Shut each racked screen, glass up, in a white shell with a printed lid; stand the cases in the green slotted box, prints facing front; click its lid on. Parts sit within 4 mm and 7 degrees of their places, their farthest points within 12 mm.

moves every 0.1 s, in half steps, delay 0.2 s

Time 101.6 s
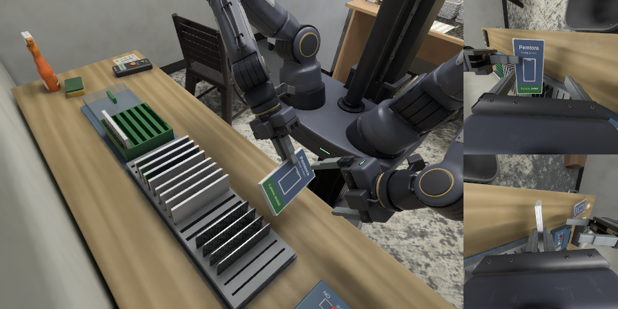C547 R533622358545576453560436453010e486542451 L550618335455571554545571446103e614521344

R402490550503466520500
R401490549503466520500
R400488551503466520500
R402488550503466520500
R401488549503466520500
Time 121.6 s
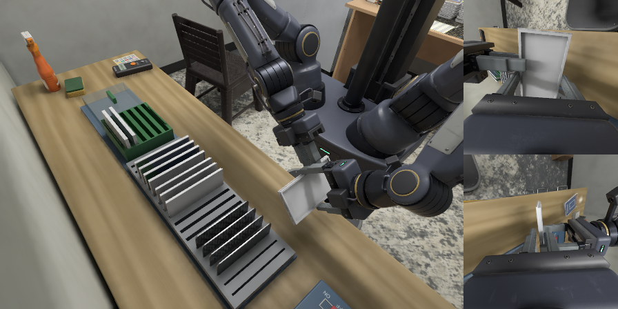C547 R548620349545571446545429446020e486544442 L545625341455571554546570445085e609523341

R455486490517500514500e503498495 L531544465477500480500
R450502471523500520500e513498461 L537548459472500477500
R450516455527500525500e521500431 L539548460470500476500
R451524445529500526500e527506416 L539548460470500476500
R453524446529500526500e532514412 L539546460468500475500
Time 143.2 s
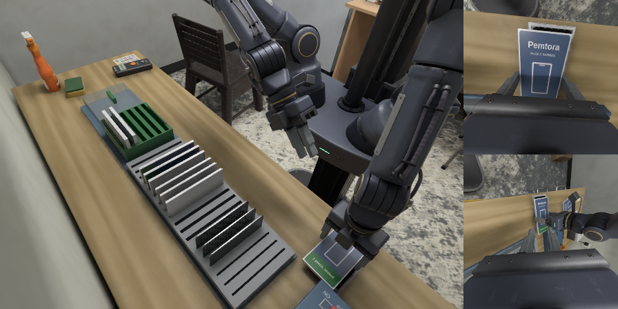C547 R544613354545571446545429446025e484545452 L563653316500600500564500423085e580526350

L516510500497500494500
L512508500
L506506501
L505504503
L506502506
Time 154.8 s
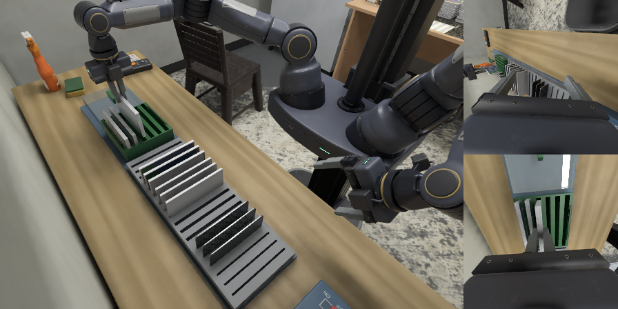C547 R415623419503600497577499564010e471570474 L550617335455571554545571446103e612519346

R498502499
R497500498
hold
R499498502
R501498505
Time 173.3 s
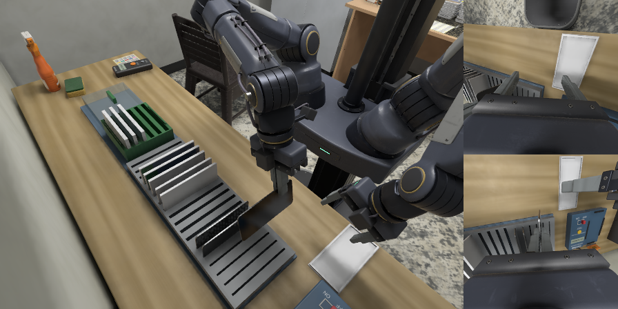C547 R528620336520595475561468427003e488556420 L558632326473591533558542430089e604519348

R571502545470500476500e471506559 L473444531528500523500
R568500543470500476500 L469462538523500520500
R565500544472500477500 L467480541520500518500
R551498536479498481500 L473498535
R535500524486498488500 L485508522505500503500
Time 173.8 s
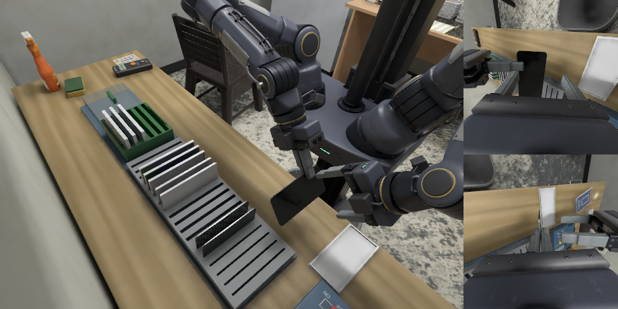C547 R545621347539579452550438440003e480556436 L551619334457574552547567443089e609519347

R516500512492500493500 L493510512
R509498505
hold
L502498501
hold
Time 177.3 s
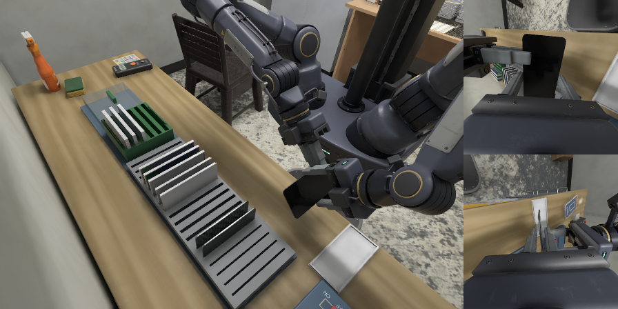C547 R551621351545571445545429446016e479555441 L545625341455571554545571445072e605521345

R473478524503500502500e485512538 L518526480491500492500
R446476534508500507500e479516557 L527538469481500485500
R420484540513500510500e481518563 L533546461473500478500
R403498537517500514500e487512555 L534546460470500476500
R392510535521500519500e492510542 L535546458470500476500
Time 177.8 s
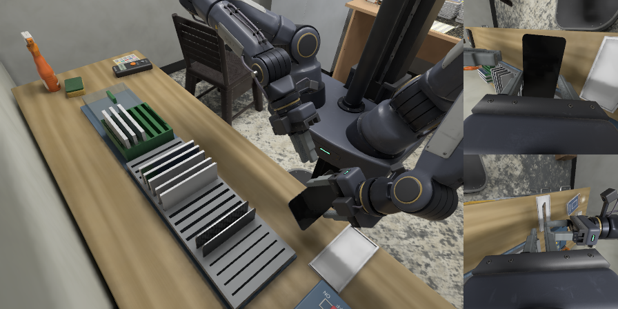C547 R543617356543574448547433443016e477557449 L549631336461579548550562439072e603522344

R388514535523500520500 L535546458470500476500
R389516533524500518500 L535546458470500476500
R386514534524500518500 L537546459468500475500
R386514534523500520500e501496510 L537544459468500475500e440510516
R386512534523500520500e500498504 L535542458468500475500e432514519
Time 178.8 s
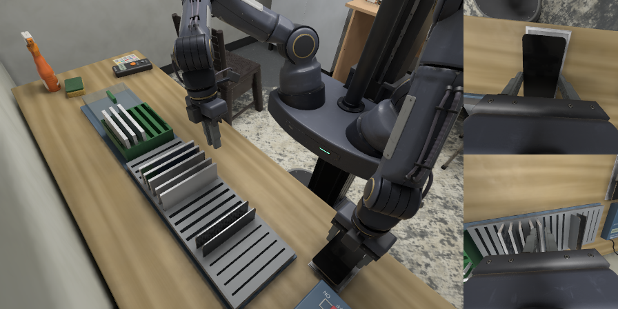C547 R485623373515597483562477425016e475557461 L566653315499600501564502423072e582526350

R403522530520500518500e495510476
R427530523514500515500e495514481
R461530512508500509500
R486522504
R500510500
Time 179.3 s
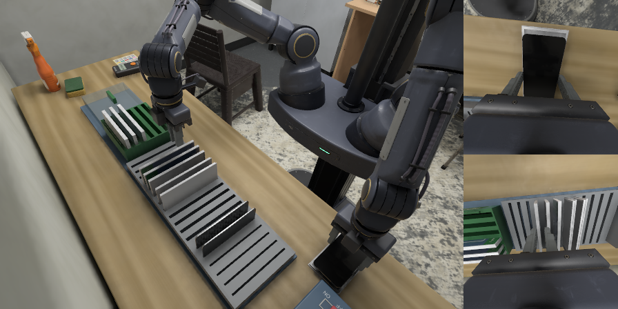C547 R461629380501600499564499423016e475559457 L566654315500600500564500423072e580526350

hold
hold
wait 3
L504500500
hold
hold
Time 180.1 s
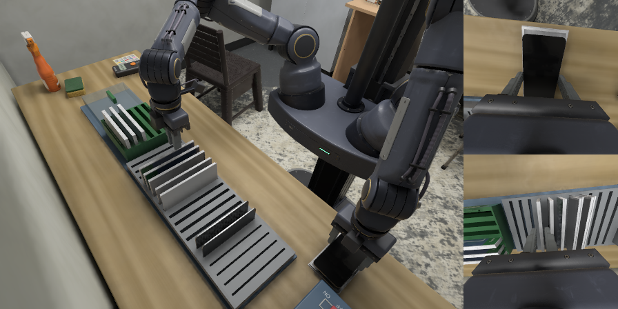C547 R460631380500600500564500423016e474560456 L567654315500600500564500423072e580526350

hold
R502508501 L504504505
R502520501 L508508507
R502528501 L506512506
R502528501 L503512502
R502524501 L502510501
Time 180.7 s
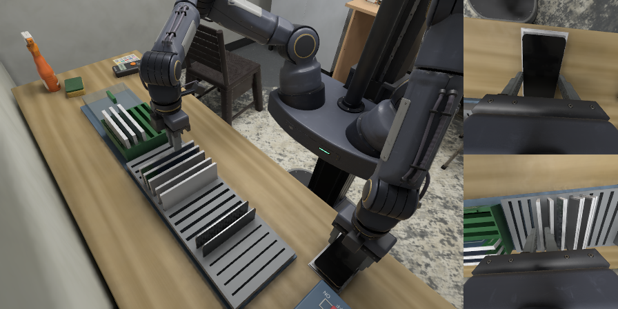C547 R460633380500600500564500423016e474561456 L568655315500600500564500423072e580527350

R503520502 L502506501
R502512501 L502502501
R502506501 L502502501
hold
hold
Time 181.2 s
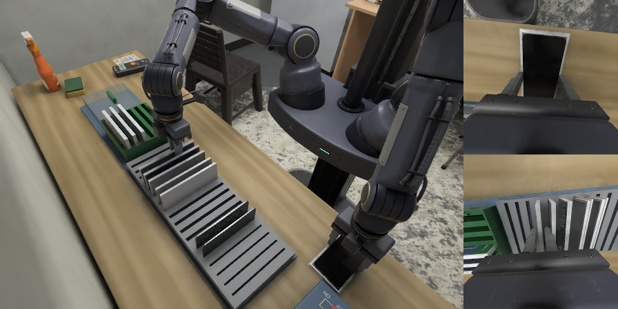C547 R460639380500600500564500423016e473563456 L568657316500600500564500423072e579528348

hold
hold
R502498501500500500484 L502500501500502500510
L502500501500502500507
hold
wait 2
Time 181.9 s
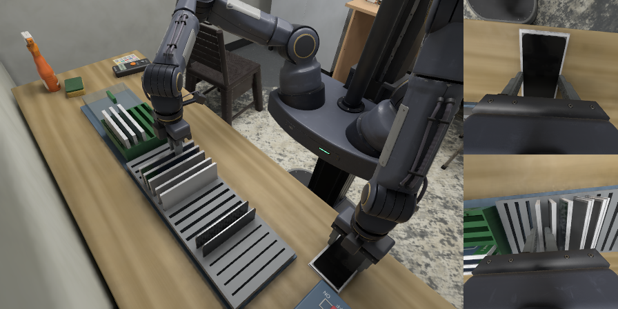C547 R460639380500600500564500423016e473563456 L568658316500600500563500423072e579528347

hold
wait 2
R502496501 L502498501
R502488501 L502494501
R502472501e501496503 L502486501
R502446501 L501472503
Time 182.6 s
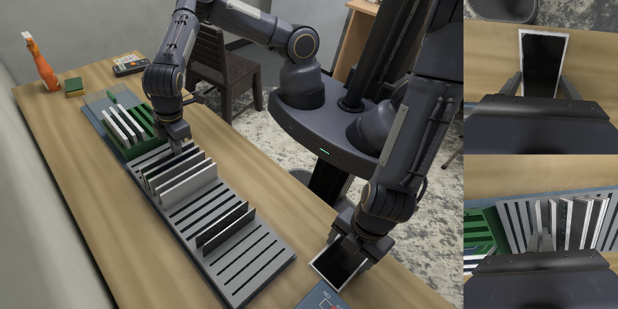C547 R461639380500600500564500423007e473563456 L568658316500600500563500423079e579528348

R502424501 L498462503501500503524
R503404499 L494454510508500507500
R511402497498500499500e518464501 L489450515514498512500
R542426487492500493500e512476507 L485452519519500515500
R577458475486500488500e506488510 L481456521521500516500
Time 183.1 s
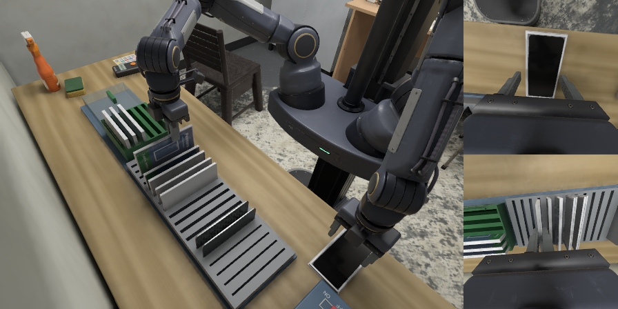C547 R461622380500600500564500423007e476557457 L567649317497600504563505423089e584524351

R598488466481500485500e501498510 L481460521521500516500
R607502462478500483500e499504511 L481460521521500516500
R609508463478500483500e496508507 L483460522520500518500
R606508464479500481500e495510501 L483458522520500518500
R606508464479500481500e493514496 L483458522521500516500
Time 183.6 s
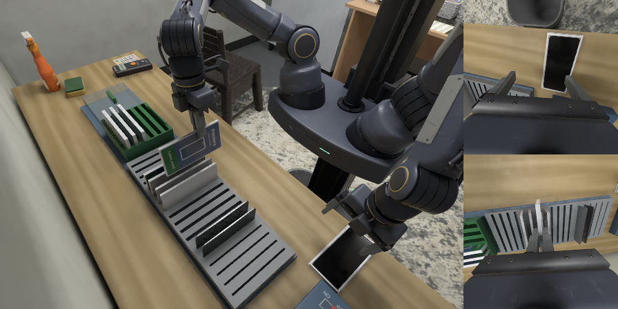C547 R482615372511598486563482424007e478553459 L562638322483596521561528426103e597520351

R607508462479500481500e491516492 L481460521521500516500
R609508463478500483500e492516486 L481458521521500516500
R607508462478500483500e492516482 L483458522521500516500
R606508464478500483500e493518475 L483458522521500516500
R606506464478500483500 L483458522521500516500
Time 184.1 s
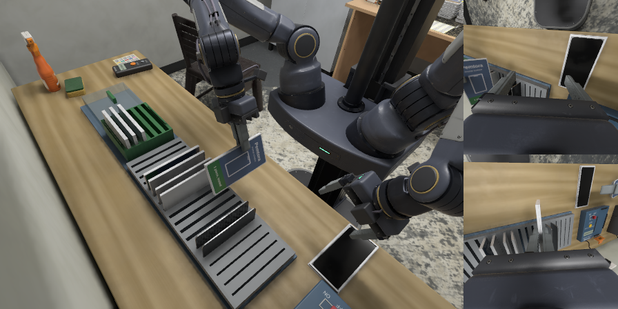C547 R510617363527591468558458430007e476556458 L557627328469587538555549433103e604518350

R606506464479500481500 L481462526520500518500
R605506465479500481500 L478470527520498518500
R597506468481500485500e502510455 L476488530515500513500
R585504472482500487500e507504456 L477504528509500508500
R560502479487500490500 L484512523
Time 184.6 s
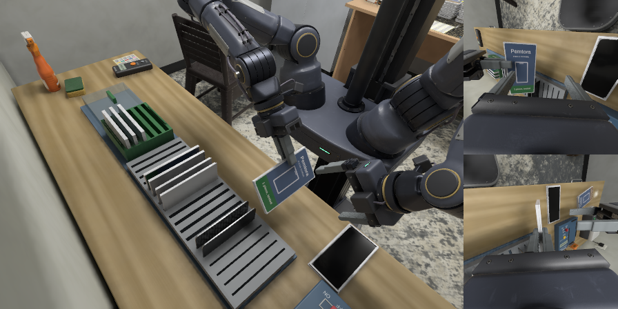C547 R537619353540578452549437440007e476558450 L551618334456573552547568444103e608518349

R541500489491498492500 L491510516
R519500495 L496504507500500500500
R507500499498500499500
hold
hold
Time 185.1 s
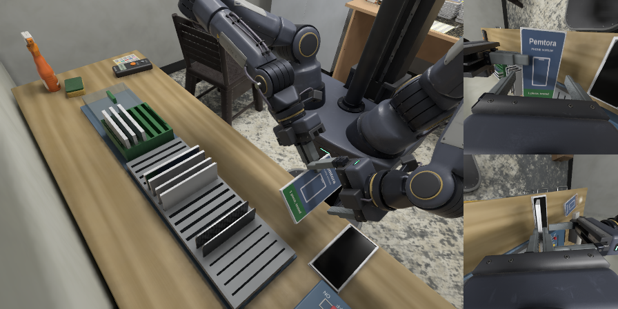C547 R548620349546571446545429446007e477558442 L548620337455571554545571445103e605519347

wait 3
R499500502
hold
hold
R501498503
hold
L499504506502500501500
L496512516503500502500
L491518520
L489518519
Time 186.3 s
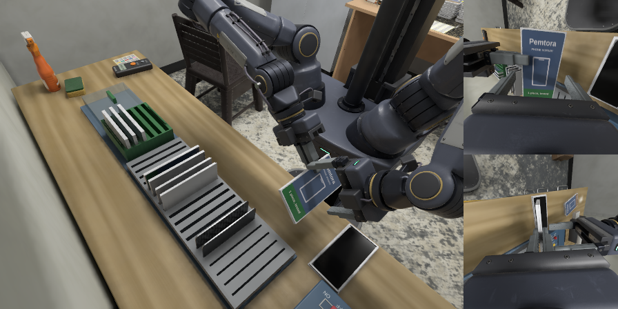C547 R548620349545571446545429445007e477558442 L548621338455570554545571446103e605520347

L492514514
L495508509
L500502504500500500474
hold
hold
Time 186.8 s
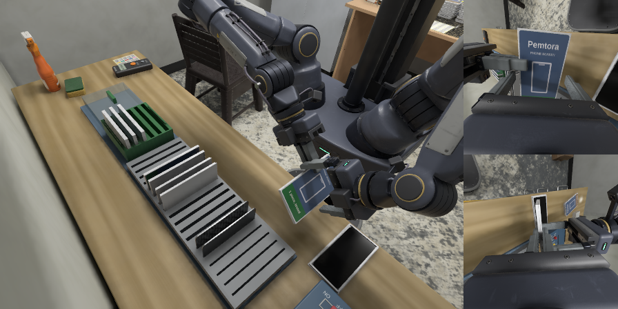C547 R548620349545571446545429445007e477558442 L545625341454570555545572447103e602521345

hold
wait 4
R501498503500500500513
hold
hold
hold
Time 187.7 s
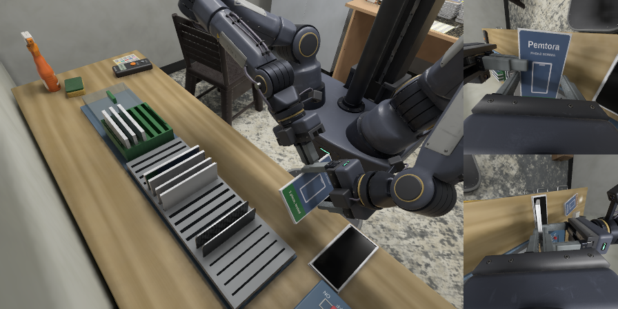C547 R548620349545571446545429446007e477558442 L545625341454569556545572447085e602521345

hold
hold
R498496503500500500505 L504504498
R495490509 L509512492497500498500
R489480515 L516526479491500492500
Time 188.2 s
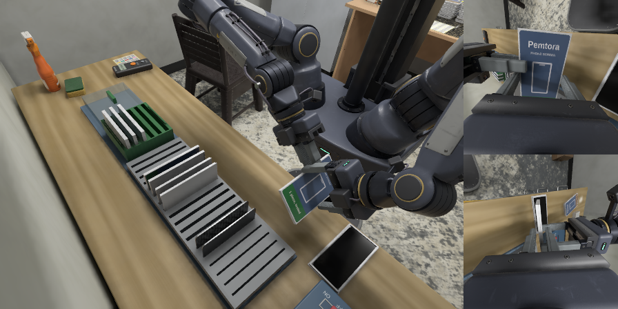C547 R548620349545571446545429445020e477558442 L545625341454570555545572447085e602521345

R484472523 L524538470481500485500
R483470525 L528546463473500478500
R485474522 L529546461468500475500
R492484514 L528544463468500475500
L529544461468500475500e461502519
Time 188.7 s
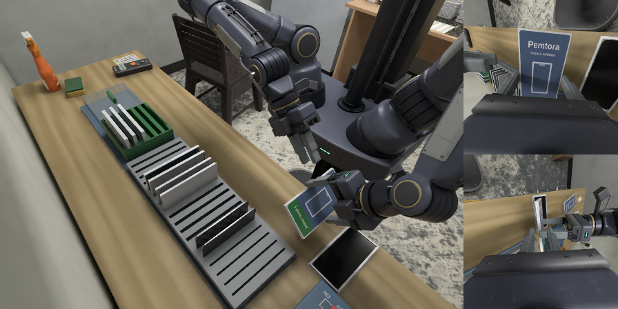C547 R545615353545571446545429445025e476557449 L550633335462580547551560439085e599522345

L529544461470500476500
L530544460468500475500
L529542461468500475500
L529540461468500475500
L527538465472500477500
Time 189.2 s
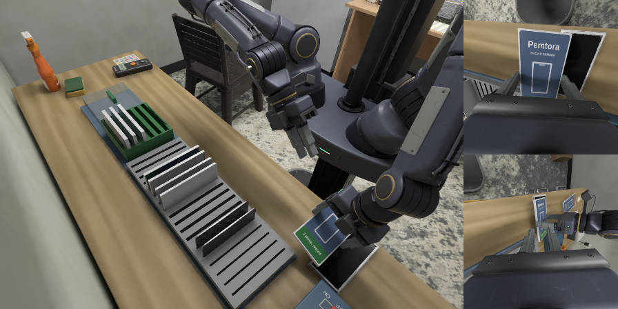C547 R544613354545571446545429445025e476557451 L557645325481596522561529426085e590523349

L523530472477500480500
L515518481485500487500
hold
L503500499
hold
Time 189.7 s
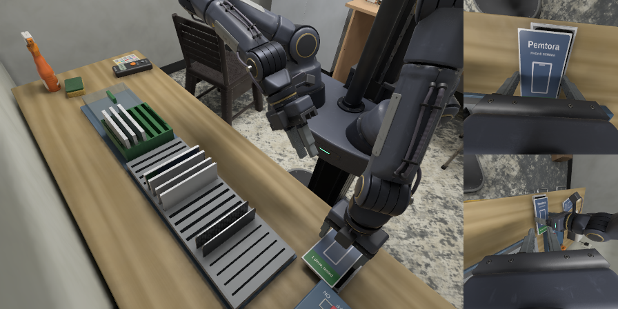C547 R544613354545571446545429445025e476557451 L563653317500600501564501423085e576527353

hold
L509502500497500498500
L516504500496500495500
L521508500497502494500
L517508498497502494500
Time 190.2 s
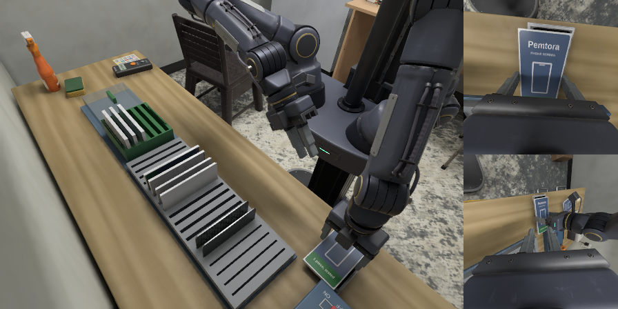C547 R544613354545571446545429445025e476557451 L564654316501600499564498423085e576527354

L512510500
L506508501
L505504503
L507500504
L506500506499500502500
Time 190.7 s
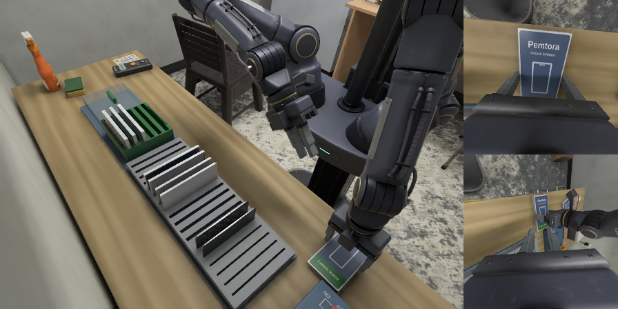C547 R544613354545571446545429445025e476557451 L567656316505600497563495423085e573528354

L505502503498500503500
L503502499
L504500498
L504502498502500504500
L504504498508500507500
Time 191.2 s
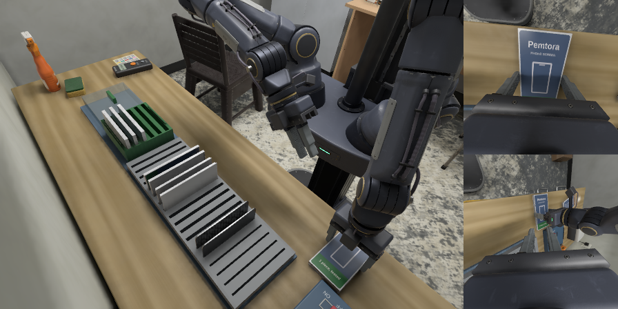C547 R544613354545571446545429445025e476557451 L568657316503600496563495423085e575528353

L503506499
L500504500
hold
hold
hold
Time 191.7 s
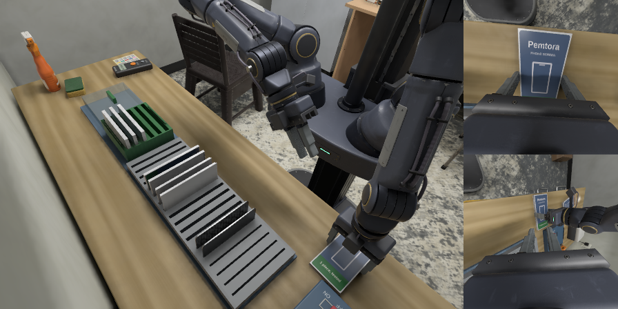C547 R544613354545571446545429445025e476557451 L568658316500600500563500422085e578528349

L501506503
L501510503
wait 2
L501496503
L500482504501498503500
L493460512508498509500
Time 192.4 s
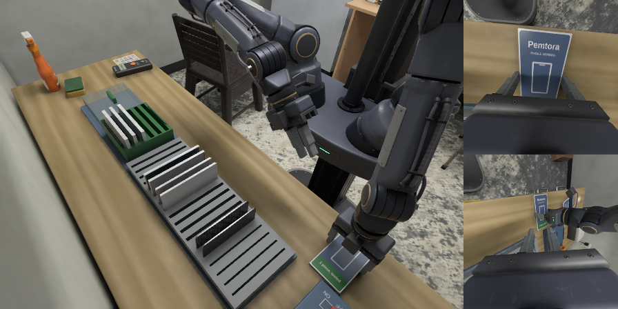C547 R544613355545571446545429445025e476557451 L568658316500600500563500422085e577529348

L483444522517500514500
L472446533524500518500e553474500
L468456537528500523500e548484488
L465460538531500527500
L467458539531500527500
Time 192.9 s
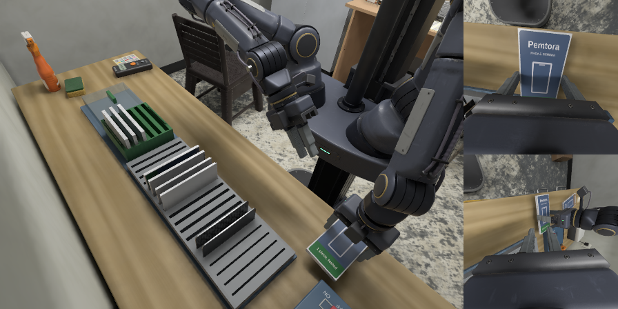C547 R544613355545571446545429445025e476557451 L564648321489599513563517424085e587523350

L466456540532500525500
L466456540530500524500
L464456539532500525500
L466456540532500525500
L466452540528500523500
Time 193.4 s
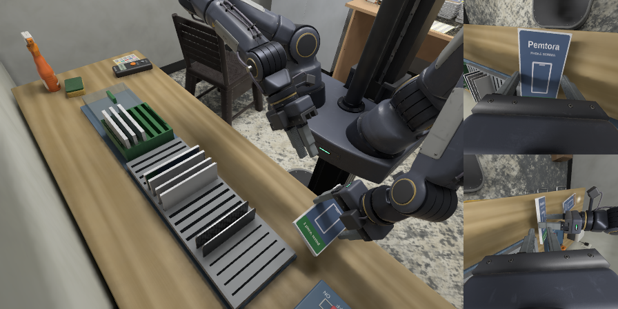C547 R544613354545571446545429445025e476557451 L555637331468587538555550433085e598522346

L465448542523500520500
L473456535514500512500
L481470526506500506500
L490484513
hold
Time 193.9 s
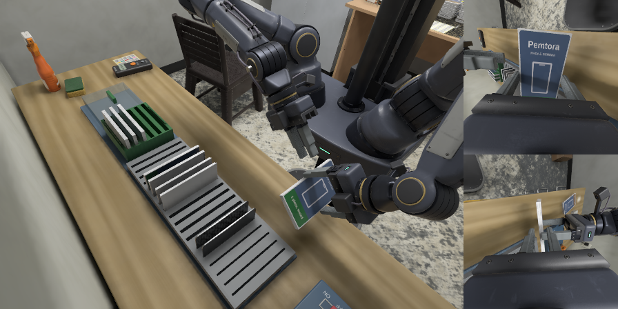C547 R544613354545571446545429445025e476557451 L546626340455571554545570445085e602521344

L502498501
hold
R502500501
R506510494499500502500
R512520486
R517524482499502502500
R517524482e505502466
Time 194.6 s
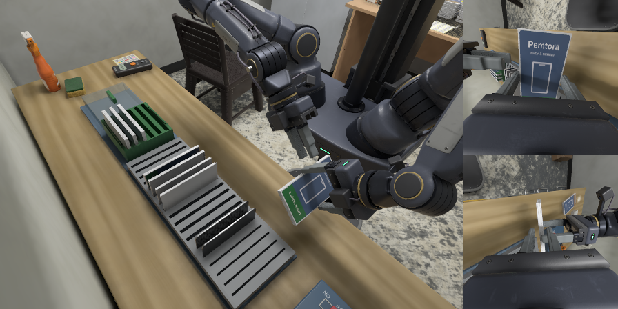C547 R544614354545571446546430446025e476557450 L545624341455571554545571445085e603521345

R515520486
R510516490
R507508495
R504504498500500500482
hold
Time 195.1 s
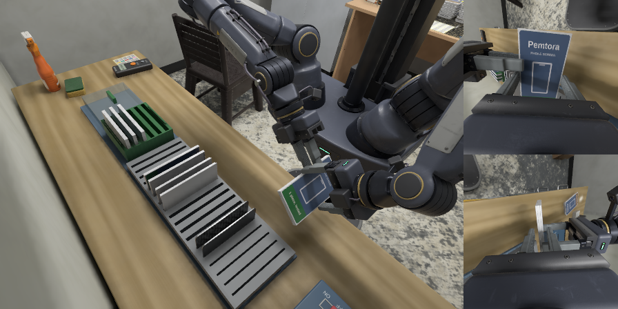C547 R548620350544571445546430445025e478557443 L545625341455571554545570445085e603521345

hold
hold
hold
hold
hold
hold
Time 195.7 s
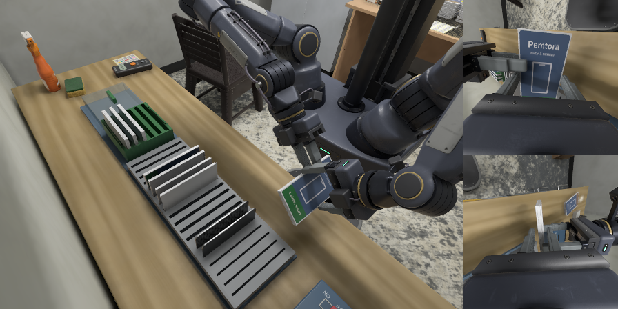C547 R548620349544571445546430445021e478557442 L545625341455571554545571445085e603521345

L502498501500500500518
hold
hold
hold
hold
hold
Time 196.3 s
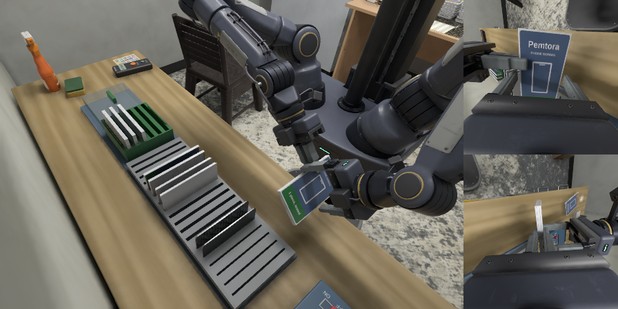C547 R548620349544571445546430445010e478557442 L545624341455571554545570445102e603521345

R501498503 L502498501
R495506509 L505492499
R483512518499496502500 L510484490
R462510531501488507500 L518472480
R439502543502480513500 L524462474
R422494552502472517500e470554568 L521466480
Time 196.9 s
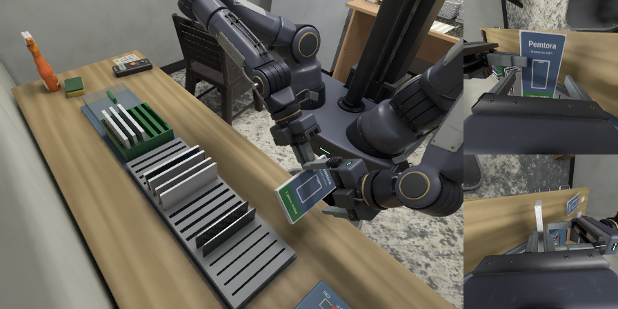C547 R545622351545572446547430446010e477558444 L547622339455571554545571445103e604520346

R414492554501468519500e475552569 L515478486
R410490557501466519500e483540566 L508490493
R410490557503466520500e492526555
R410490557503466520500e496520548
R409488554503466520500e499512538
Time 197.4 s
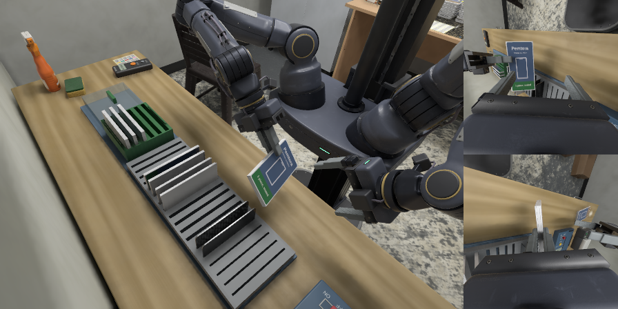C547 R524621364545579459570440461010e470570460 L551617335455571554545570445103e609519348

R409488554503466520500e501506535
R411488555503466520500e502502529
R407490558503466520500e503500527
R408490556503468520500e503500523
R407488555502466522500e505496519
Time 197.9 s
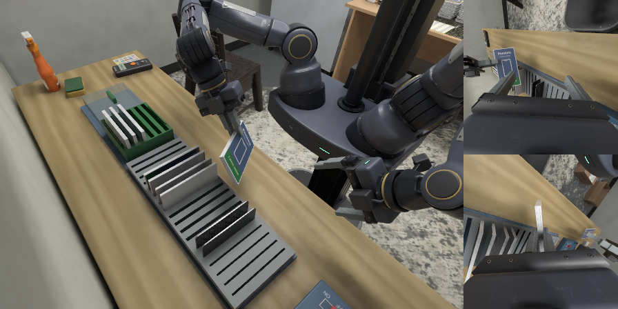C547 R501618378542587474587454484010e470573471 L551617335455571554545570445103e609519348

R407488555502466522500e504496514
R408488553503466523500e505492512
R408488553504468521500e504492509
R407488555503468520500e504492509
R405488554503466520500
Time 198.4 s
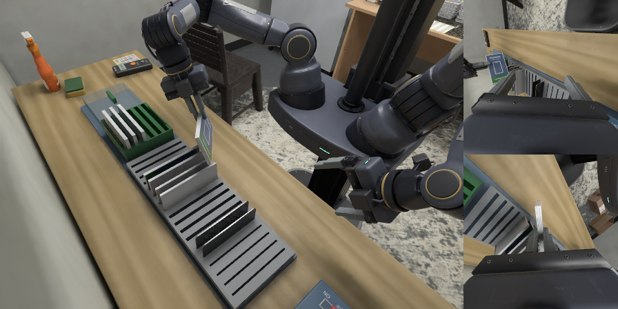C547 R476616392531594486595470511010e471572477 L550617335455571554545570445103e609519348

R405488554502466522500e511470509
R406488552502466522500
R406486552502468522500e511470504 L502498501
R403488553503468520500e511472501
R402494555503468520500e506484501
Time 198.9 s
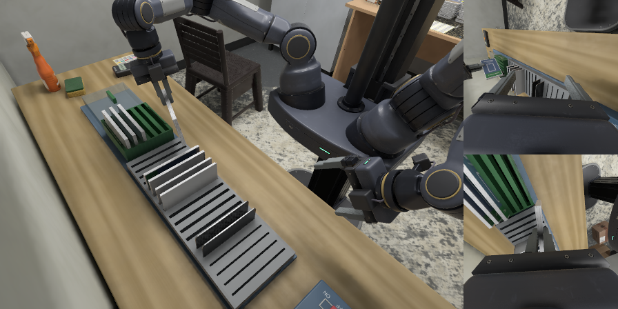C547 R452613406517598495591486539010e473567479 L551617335455571554545570445103e609519348

R405500554501470519500e499502502
R411506551501476514500e496512500
R420510544500482512500e493514496
R443510532501488510500e494512494
R466506520
